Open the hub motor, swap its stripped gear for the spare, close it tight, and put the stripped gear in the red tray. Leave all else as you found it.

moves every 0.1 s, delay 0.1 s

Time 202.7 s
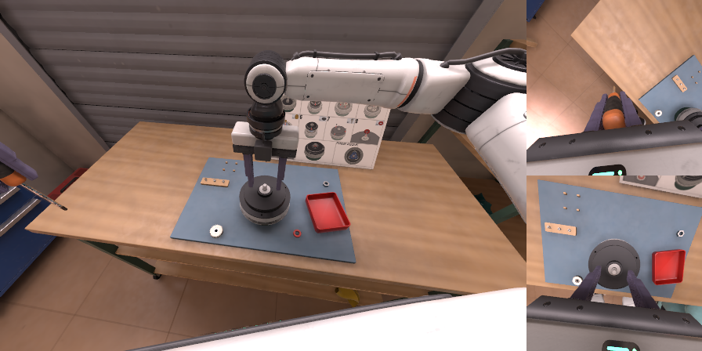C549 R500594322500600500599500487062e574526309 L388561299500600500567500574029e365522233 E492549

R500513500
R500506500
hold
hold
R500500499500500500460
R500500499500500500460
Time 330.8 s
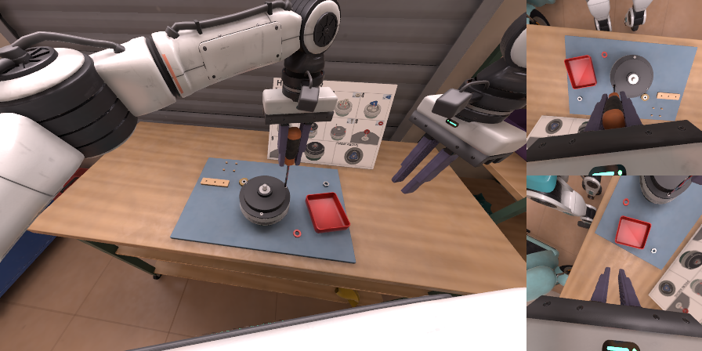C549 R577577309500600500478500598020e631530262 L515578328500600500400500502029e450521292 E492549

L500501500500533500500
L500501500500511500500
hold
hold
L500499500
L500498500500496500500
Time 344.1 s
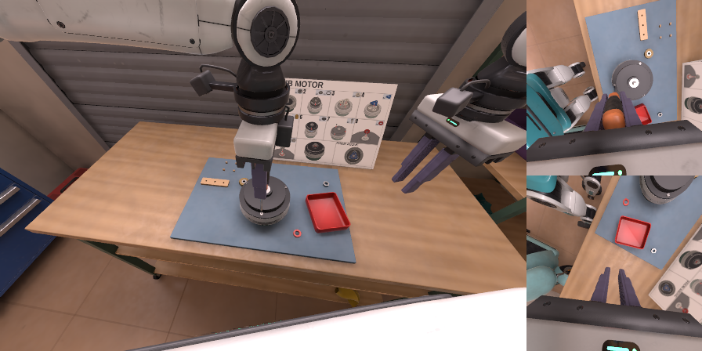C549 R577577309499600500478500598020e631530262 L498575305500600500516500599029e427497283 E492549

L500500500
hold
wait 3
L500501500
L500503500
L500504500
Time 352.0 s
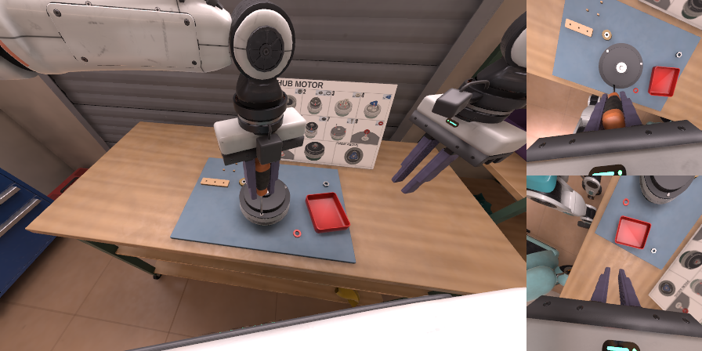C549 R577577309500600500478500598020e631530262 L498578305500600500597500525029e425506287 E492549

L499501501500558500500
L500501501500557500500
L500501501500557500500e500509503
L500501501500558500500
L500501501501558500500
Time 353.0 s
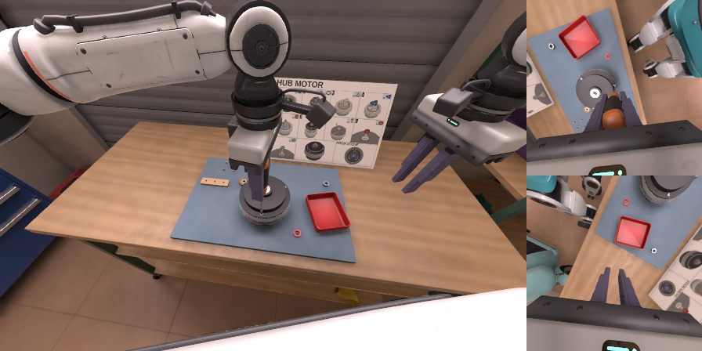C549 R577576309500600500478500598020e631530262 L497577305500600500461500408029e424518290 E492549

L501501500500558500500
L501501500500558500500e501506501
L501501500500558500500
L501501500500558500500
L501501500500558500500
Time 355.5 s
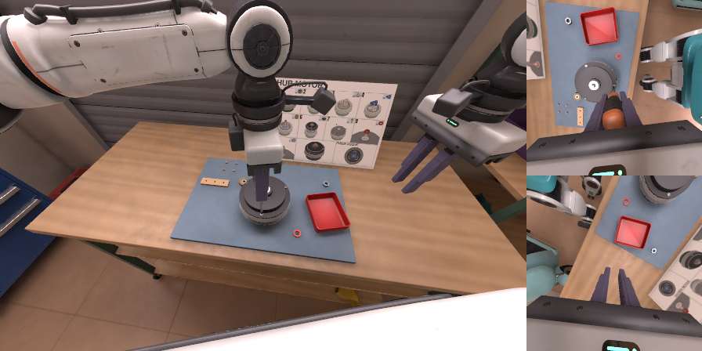C549 R577577309500600500478500598020e631530262 L497577305500600501523501403029e424515289 E492549

L501499499499443500500e501489497
L501500500500443500500
L501500499500442500500
L501500500500442499500e501488496
L501499500500443499500
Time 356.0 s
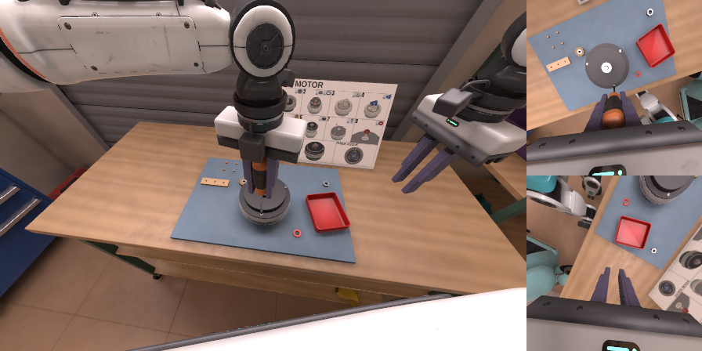C549 R577577309500600500478500598020e631530262 L498577305500600500597500477029e425510288 E492549

L501499500500443500500
L501500500500442500500e503487495
L501500501500442500500
L500501500500446499500
L500502500500467499500
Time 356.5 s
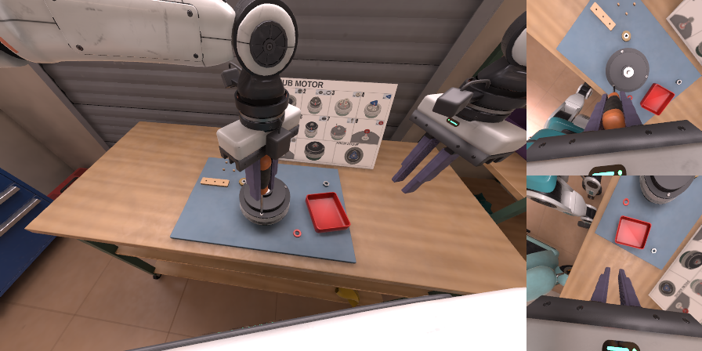C549 R577576309500600500478500598020e631530262 L498577305500600500564501577029e426502285 E492549

L500502500500493500500
L500502500500523500500e500503502
L500502499500547500500
L499501499500557500500
L499501500500558500500e498514505
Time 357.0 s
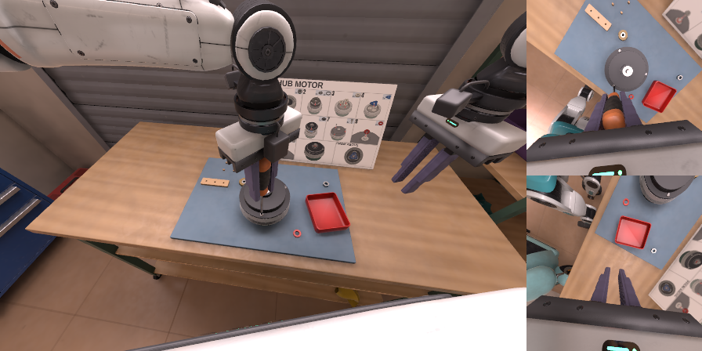C549 R577577309500600500478500598020e631530262 L498578305500600500583500555029e426503286 E492549

L499501500500558500500
L499501500500558500500
L499501501500558500500e499511504
L500501501500558500500
L500501501500557500500
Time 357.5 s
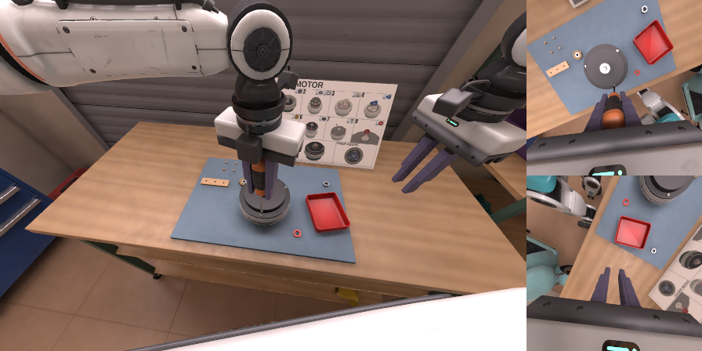C549 R577577309500600500478500598020e631530262 L498578305500600500586500449029e424510288 E492549

L500501501500557500500e500511503
L500501501500558500500
L500501501500558500500
L500501501500558500500e501507502
L501501501500558500500
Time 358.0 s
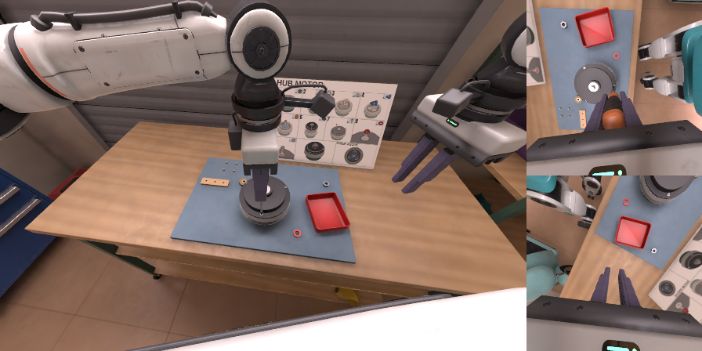C549 R577577309500600500478500598020e631530262 L497578305500600500482500402029e424517290 E492549

L501501500500558500500
L501501500500558500500
L501501500500557500500e500506501
L501501500500557500500
L501501500500558500500
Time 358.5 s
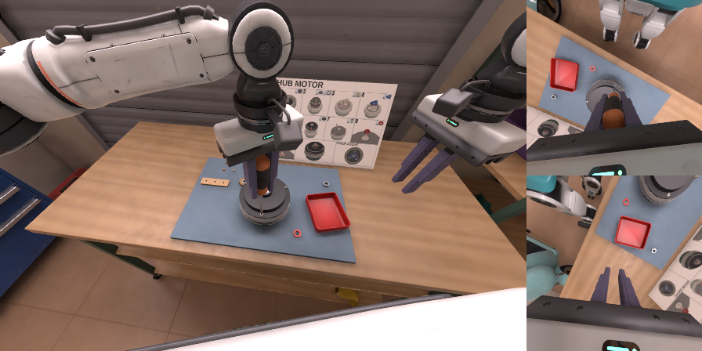C549 R577577309500600500478500598020e631530262 L498578306500600500408500461029e425520291 E492549

L501501500500558500500e500506501
L501501500500558500500
L501501500500554500500
L500501500499533500500
L500501500499511500500
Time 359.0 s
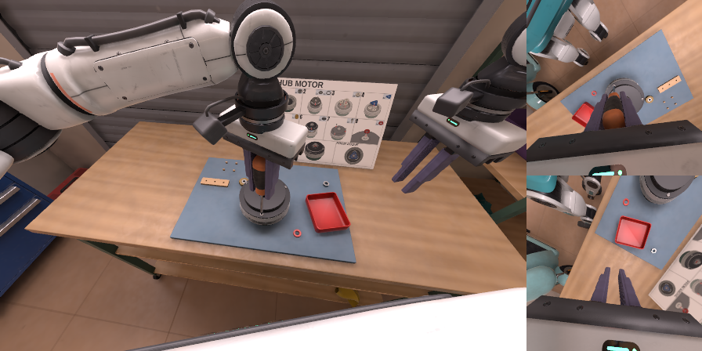C549 R577576309500600500478500598020e631530262 L498578306500600500420500560029e426524291 E492549

hold
hold
L500499500
L500498500500496500500
L500498500500475499500e498495499
L499498500500453499500
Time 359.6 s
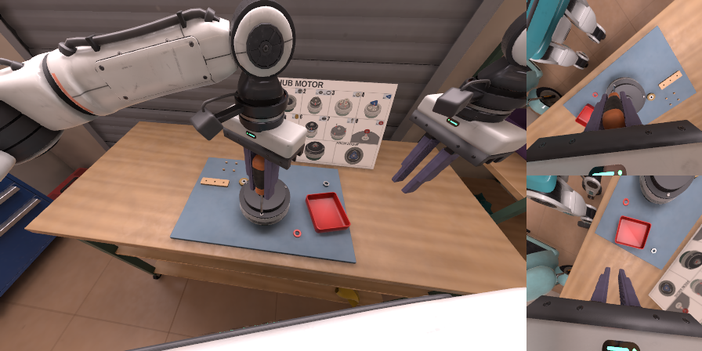C549 R577576309500600500478500598020e631530262 L498577306500600500418500557029e426524291 E492549

L499499500500444500500
L499500500500442500500e498491498
L500500500500442500500
L499499500500443500500
L499499499500443500500
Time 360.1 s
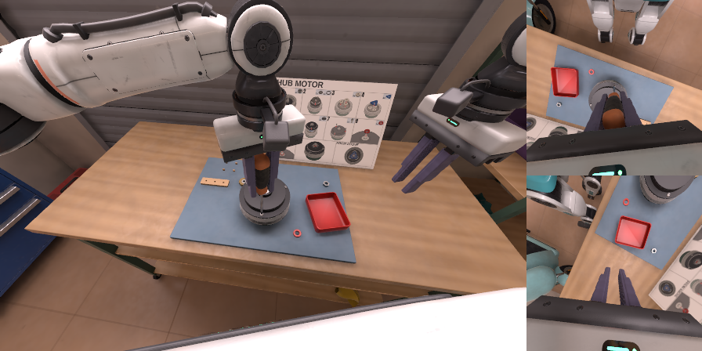C549 R577576309500600500478500598020e631530262 L498577306500600500411500455029e425520291 E492549

L499500499500442500500e499490498
L500500499500442500500
L500500499500442500500
L500500499500442500500e499491497
L500499499500442499500
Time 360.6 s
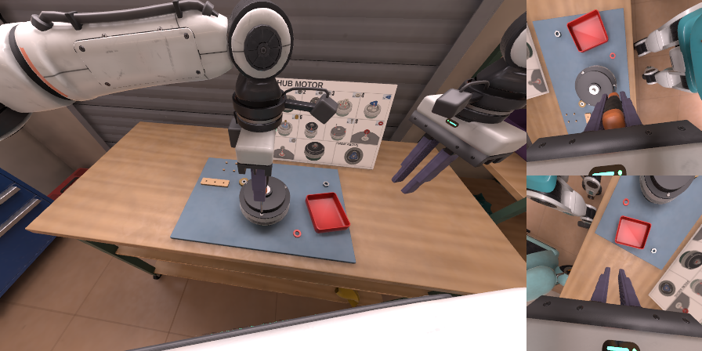C549 R577577309500600500478500598020e631530262 L498577305500600500501500400029e424516290 E492549

L500499499500443499500e499489497
L500500499499443499500
L501500500499442500500
L501500500500442500500e502488496
L501500500500442500500
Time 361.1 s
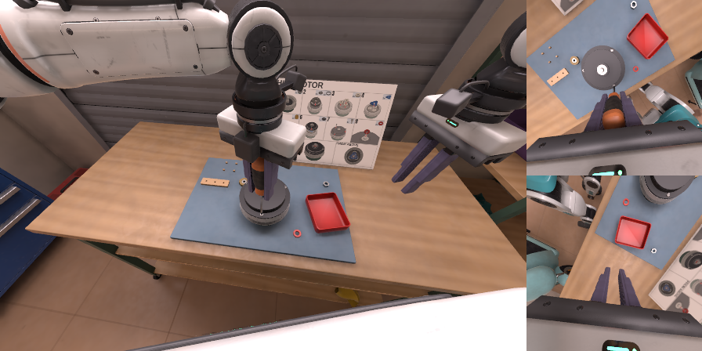C549 R577577309500600500478500598020e631530262 L498577305500600500590500456029e424511288 E492549

L501499499500443499500
L501499500500443499500e502486495
L500500500500442500500
L501500501500442500500
L501501501500447499500
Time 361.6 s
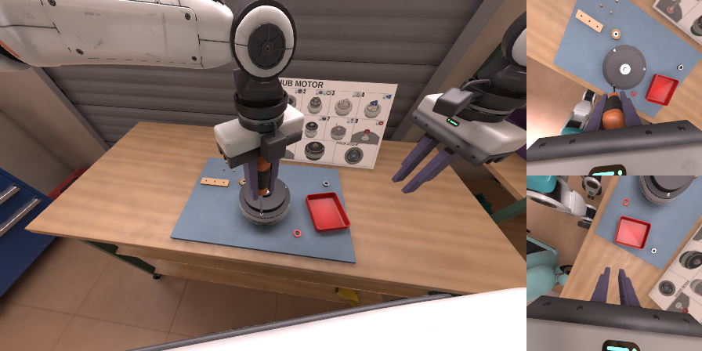C549 R577576309500600500478500598020e631530262 L498577305500600500579500561029e426503286 E492549

L500501500500467499500e502491496
L500502500500493500500
L500501499500523500500
L500501499500546500500
L499501500500556500500e497513505
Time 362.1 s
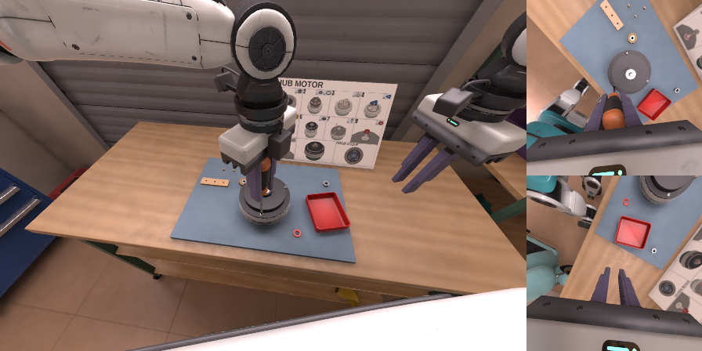C549 R577576309499600500478500598020e631530262 L498578305500600500569500572029e426501285 E492549

L499501500500558500500
L499501500500558500500
L500501500500558500500e499512505
L500501501500558500500
L500501501500558500500
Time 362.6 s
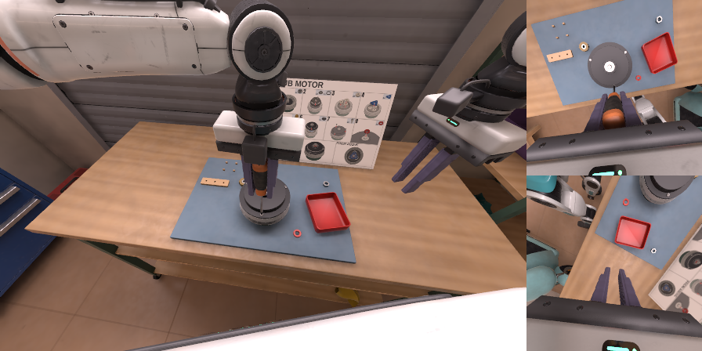C549 R577577309500600500478500598020e631530262 L498578305500600500595500470029e424509287 E492549

L500501501500558500500e499511503
L500501501500558500500
L500501501500557500500
L500501501500557500500e500508502
L500501501500558500500
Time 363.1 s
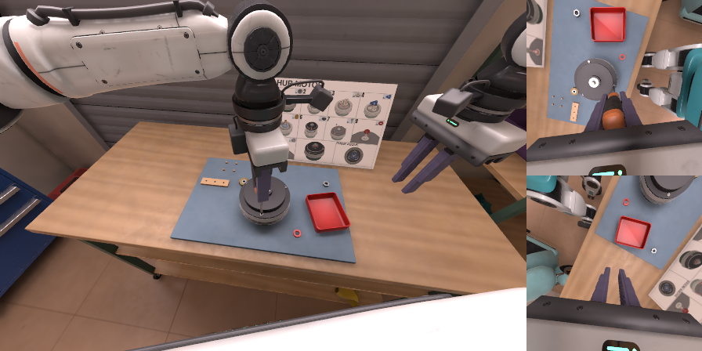C549 R577577309500600500478500598020e631530262 L497578305500600500516500401029e424515289 E492549

L501501501500558500500
L501501501500558500500
L501501500500558500500e499506501
L501501500500557500500
L501501500500557500500
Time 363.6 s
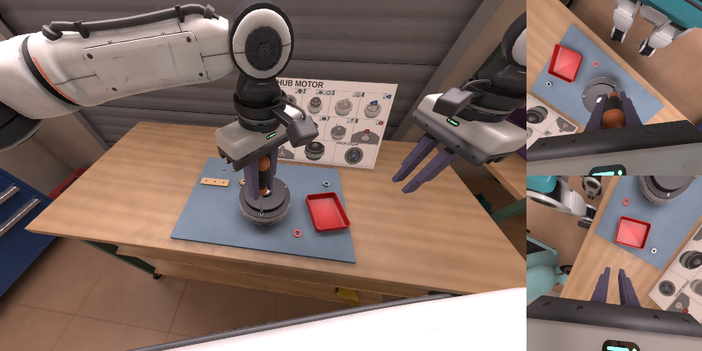C549 R577576309500600500478500598020e631530262 L498578306500600500418500442029e425519290 E492549

L501501500500558500500
L501501500499558500500e500506501
L501501500499558500500
L501501500500554500500
L500501499500533499500
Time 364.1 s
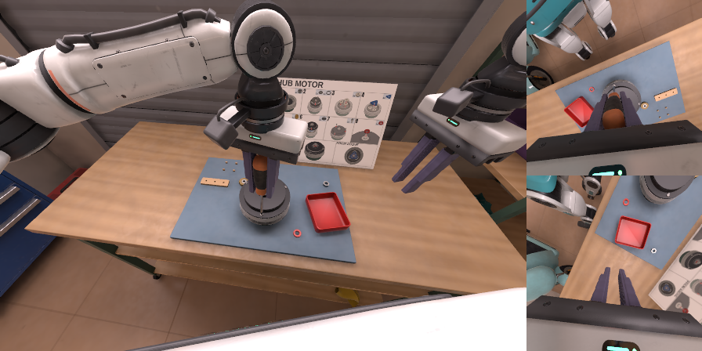C549 R577576309500600500478500598020e631530262 L498578306499600500412499547029e426523291 E492549

L500501500500511499500
hold
hold
L500499500
L500498500500496500500
L500498500500475500500e500493499
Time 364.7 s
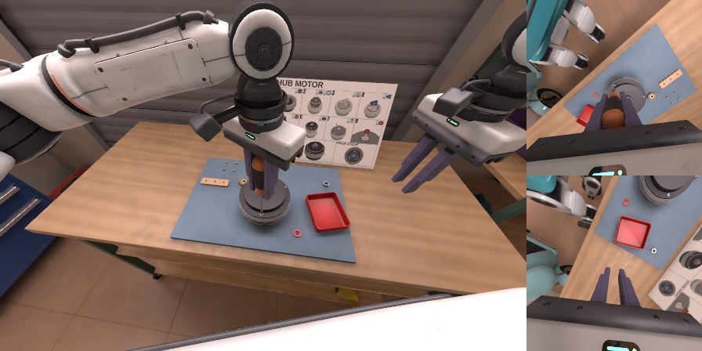C549 R577576309500600500478500598020e631530262 L498578306500600500422500563029e425524291 E492549

L500498500500453500500
L499499500500444500500
L499500500500442499500e497492498
L499500500500442499500
L499499500500443500500
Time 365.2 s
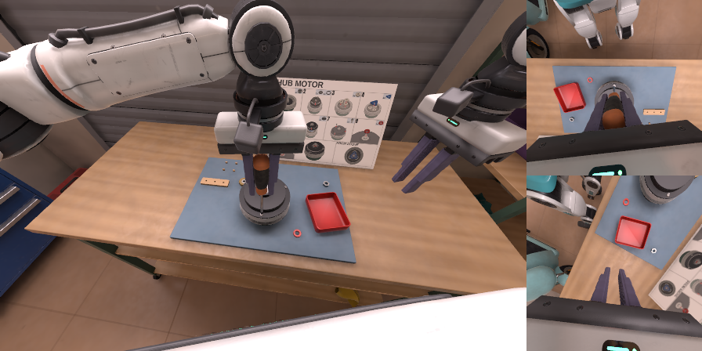C549 R577576309500600500478500598020e631530262 L498577305500600500401500486029e425521291 E492549

L499500500499443500500
L500500499500442500500e499491498
L500499499500442500500
L500499499500442500500
L500500499499442500500e499490497
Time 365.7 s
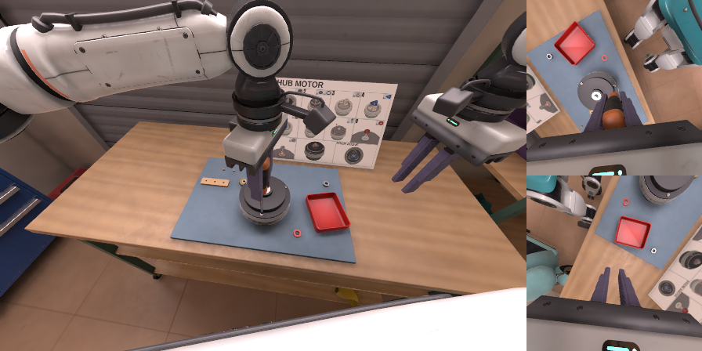C549 R577576309500600500478500598020e631530262 L498577305500600500468500405029e424517290 E492549

L500500499499443500500
L500499499500443500500
L500500499500442500500e500489497
L501500500500442499500
L501500500500442499500
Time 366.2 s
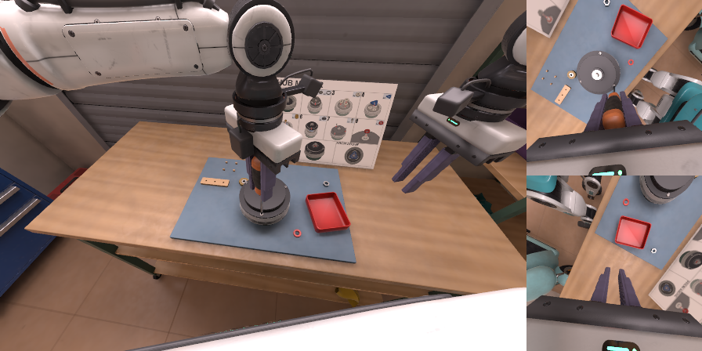C549 R577576309499600500478500598020e631530262 L498577305500600500571500429029e424511288 E492549

L501500499500443500500e502487496
L501499499500443500500
L501499500500442500500
L501500501500442499500e502487495
L500500501500442499500
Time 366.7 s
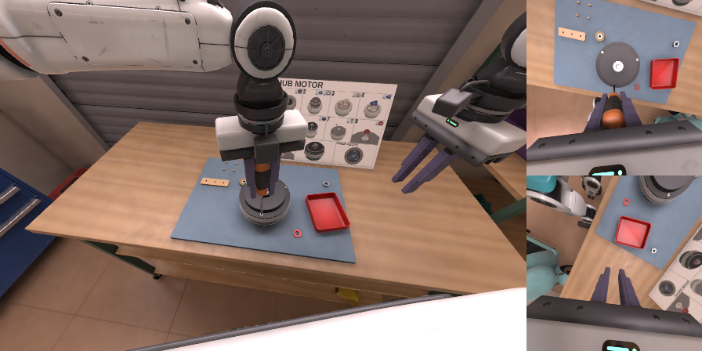C549 R577577309500600500478500598020e631530262 L498577305500600500595500532029e425505286 E492549

L500500500500447500500
L501502500500467500500
L500502500500493500500
L500501499500523500500e498504501
L499501499500546500500
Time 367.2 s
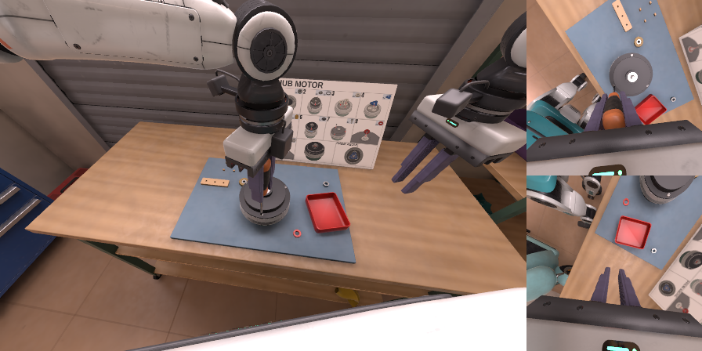C549 R577577309500600500478500598020e631530262 L498578305500600500551500586029e426501285 E492549

L499501500500556500500
L499501500499558500500e497513505
L499501500499558500500
L500501500500558500500
L500501500500558500500e499511504
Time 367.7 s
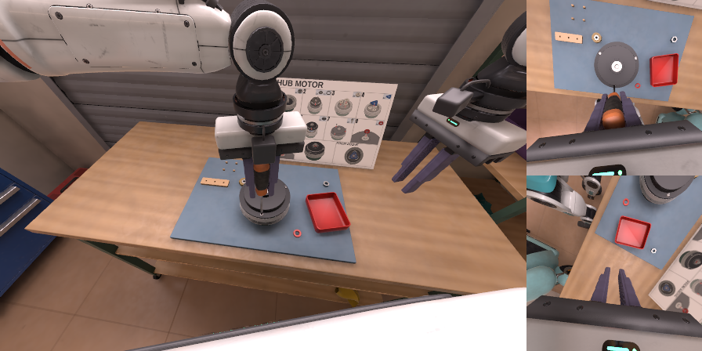C549 R577576309499600500478500598020e631530262 L498578305500600500600500503029e425507287 E492549

L500501500500558500500
L500501500500557500500
L500501501500557500500
L500501501500558500500e499509502
L500501501500558500500
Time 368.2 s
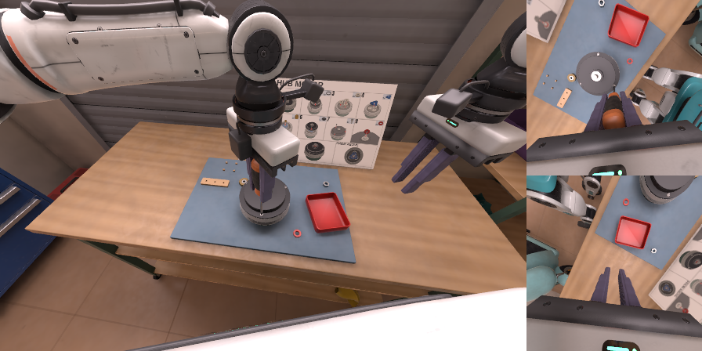C549 R577577309500600500478500598020e631530262 L498578305500600500547500412029e424514289 E492549

L500501501500558500500
L501501501500558500500e500508502
L501501501500557500500
L501501500500558500500
L501501500500558500500
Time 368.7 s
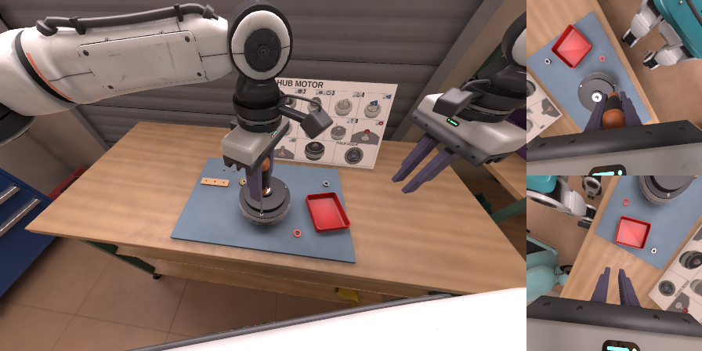C549 R577576309500600500478500598020e631530262 L498578306500600500442500419029e424518290 E492549

L501501500500558500500e500505501
L501501500499558500500
L501501500499557500500
L501501499500557500500
L501501499500554500500e501505501
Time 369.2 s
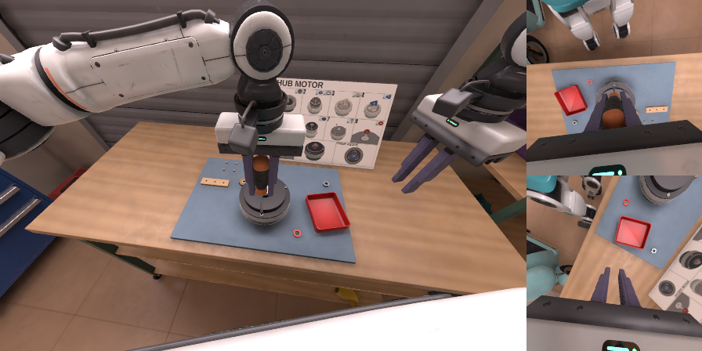C549 R577577309500600500478500598020e631530262 L498578306500600500401500516029e425522291 E492549

L501501500500534500500
L500501500
hold
hold
L500499500
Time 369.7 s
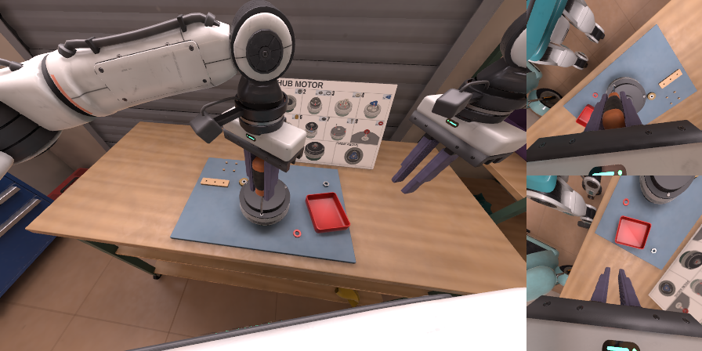C549 R577577309500600500478500598020e631530262 L498578306500600501422500563029e425524291 E492549

L500498500499496500500
L500498500499475500500
L500498500500453500500e500494499
L499499500500444499500
L499500500500443499500e497492498
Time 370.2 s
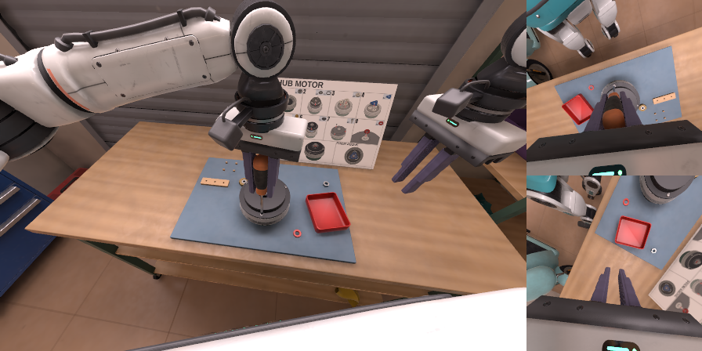C549 R577577309500600500478500598020e631530262 L498577306500600500402500520029e426522291 E492549

L499500500500442500500
L499499499500442501500
L499499499500443500500e498492498
L499500499500443500500
L500500499500442500500
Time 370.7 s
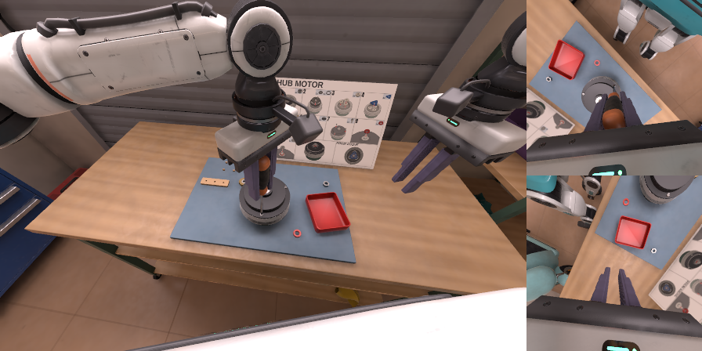C549 R577576309499600500478500598020e631530262 L497577305500600500439500421029e424518290 E492549

L500500500500442500500e500491498
L500500499500442500500
L500499499500442499500e499489497
L500499499500443499500
L501500499500443500500
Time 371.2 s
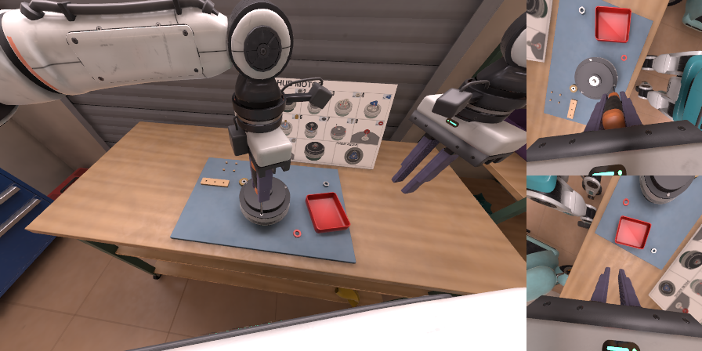C549 R577577309500600500478500598020e631530262 L498577305500600500544500410029e424514289 E492549

L501500500499442500500e502488496
L501500500500442499500
L501499500500442499500
L501499499500443500500e502488496
L501500500500443500500
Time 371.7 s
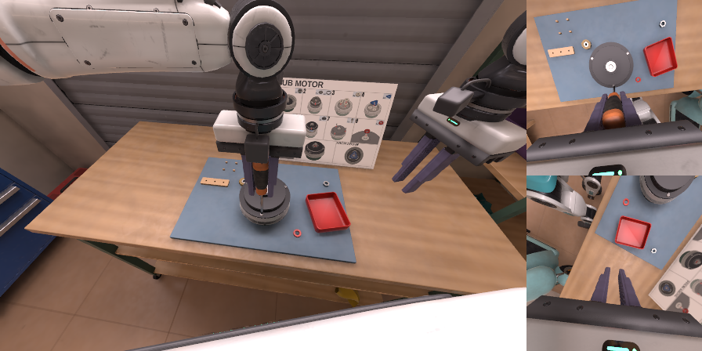C549 R577576309500600500478500598020e631530262 L498577305500600500599500510029e425506287 E492549

L501500501500442500500e502486495
L500500500500442499500
L500500500500446499500
L500501500500467500500
L500502501500493500500
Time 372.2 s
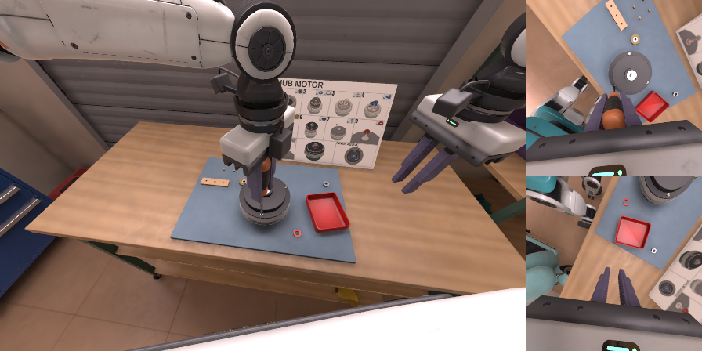C549 R577577309500600500478500598020e631530262 L498578305500600500550500587029e427501285 E492549

L500502500500522500500e499503501
L500501499500543500500
L500501499500552500500
L499501500499554500500
L499501500499554500500e497512504
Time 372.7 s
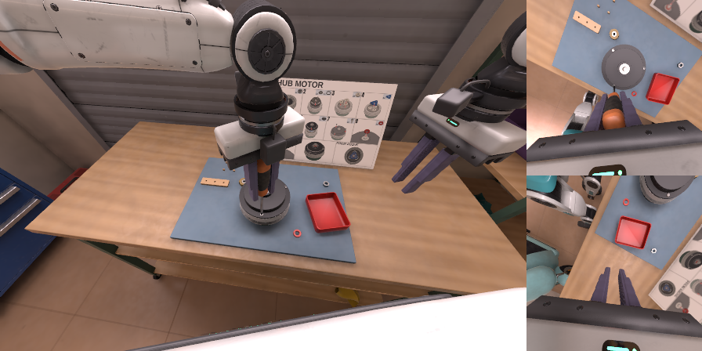C549 R577577309500600500478500598020e631530262 L498578305500600500592500540029e426504286 E492549

L499501500500554500500
L500501500500554500500
L500501500500554500500e499511504
L500501500500554500500
L500501500500555500500
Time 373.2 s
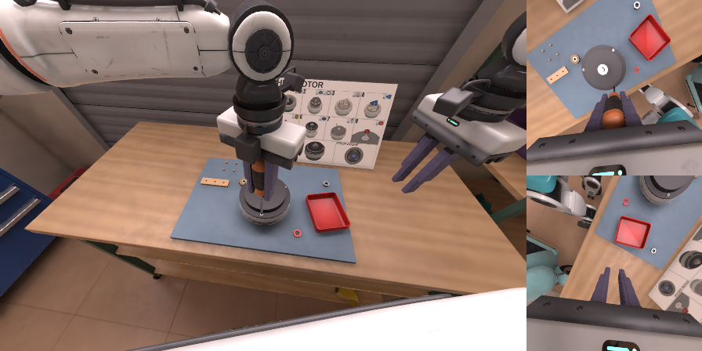C549 R577577309500600500478500598020e631530262 L498578305500600500581500441029e424510288 E492549

L500501501500555500500e499508502
L500501501500554500500
L500501501500554500500
L500501501500555500500
L501501501500555500500e500508502
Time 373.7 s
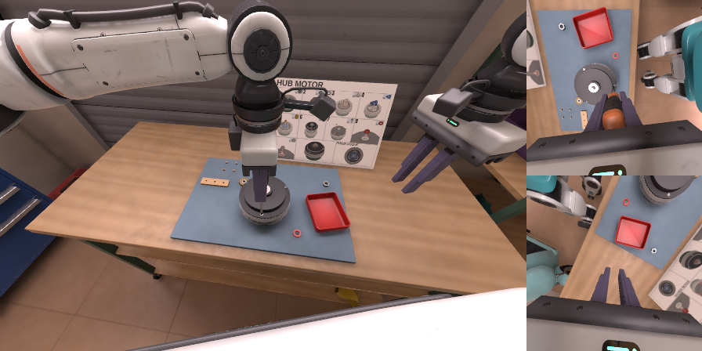C549 R577577309500600500478500598020e631530262 L497578305500600500490500400029e424516290 E492549

L501501501500555500500
L501501500500556500500
L501501500500552500500e500506501
L501501500500533500500
L501501500500513500500
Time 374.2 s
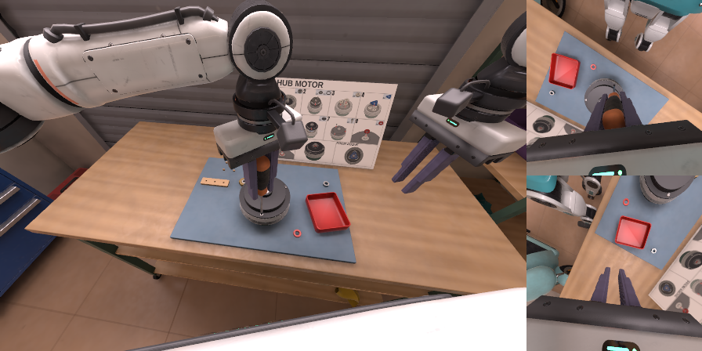C549 R577577309500600500478500598020e631530262 L498578306500600500414500450029e425519291 E492549

L500501500500505500500
hold
L500501499
L500501499500505500500
L501501500500518500500
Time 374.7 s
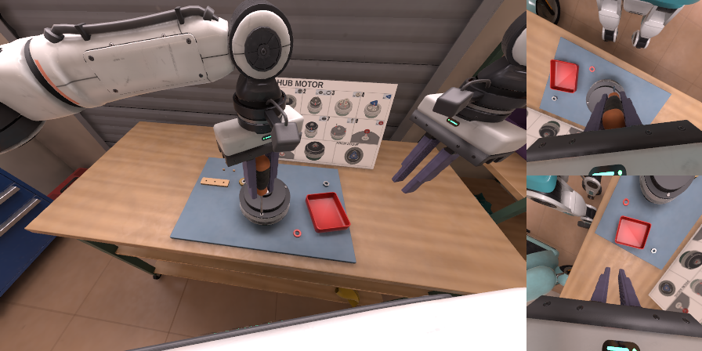C549 R577576309500600500478500598020e631530262 L498578306500600500411500454029e425520291 E492549

L501501500500532500500
L501501500500538500500
L501501500500536500500
L500501500500524500500
hold
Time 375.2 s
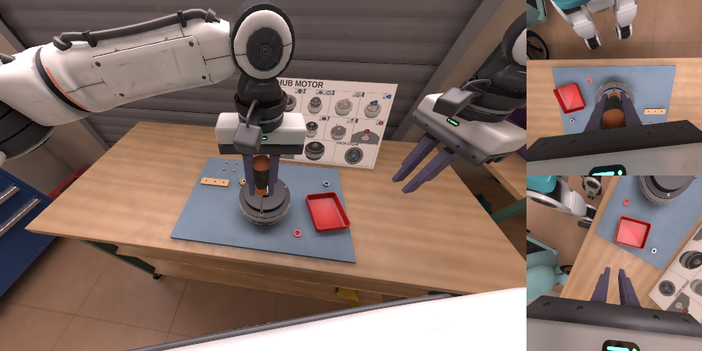C549 R577576309500600500478500598020e631530262 L498578306500600500400500503029e425522291 E492549

hold
hold
R483497506502502504506 L500500499500500500500
R464494512503505508500 L500498499500496499500e499495499
R450492515504507511500 L499487500499496498500
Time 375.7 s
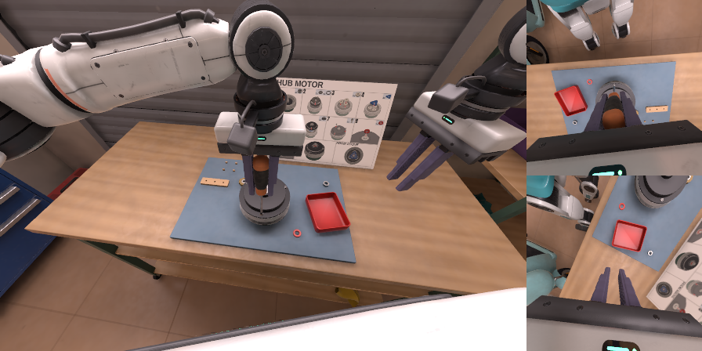C549 R569575312494600502482497598026e629530266 L498578306500600501400500504029e425521291 E492549

R444490517504508514500 L496474501499498495500
R441489518504508515500e486493523 L490467504499501489500
R440488519504508515500 L484467509498503483500
R440488519503508515500 L480476521497503480500
R441489519503508516500 L480487531497502479500
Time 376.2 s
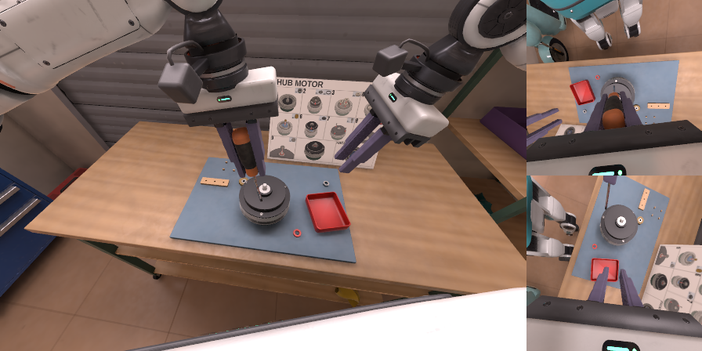C549 R540570320472595511498488599026e623527277 L493563309520598498402520505029e414520288 E492549

R441488519503508516500 L481498538498502480500
R441488519502508516500 L481506540499503480500e476527489
R441487519502507517500 L481510540499503480500
R441489519502507517500 L481511539499502480500
R443494519501507515500e475504521 L484512535500502482500
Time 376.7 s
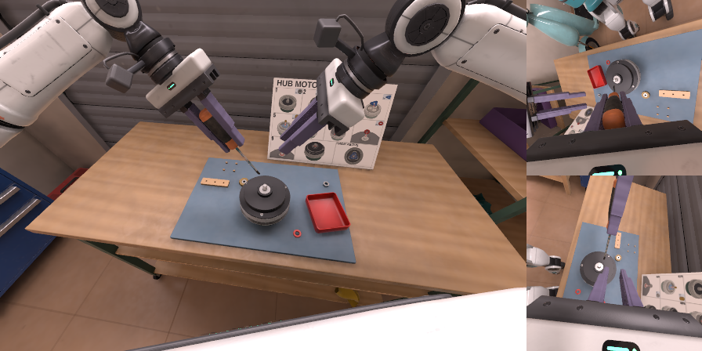C549 R507564331447583520516487598026e612528290 L482565330556582491418557508029e400535282 E492549

R446500518501505513500e474506520 L488510529501501485500
R459508514501503508500e478509516 L494506517501500492500
R474515510e484507511 L499501505500500498500
R488511505
R497504502
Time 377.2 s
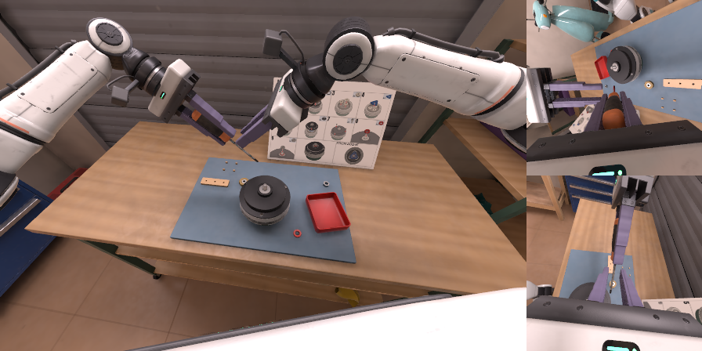C549 R485567338437574523524490597026e598530300 L478568340570570490430571509029e400543282 E492549

hold
hold
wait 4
R495506501
R490512503
R489513504
